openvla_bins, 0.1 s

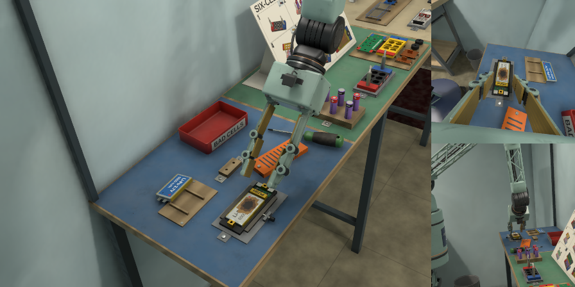R 103 63 1012, -38 92 2, -79 -34 51, 56. Base. Camera 771, -8 -77 -63

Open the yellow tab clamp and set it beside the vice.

127 134 131 128 128 128 82 128 128 128
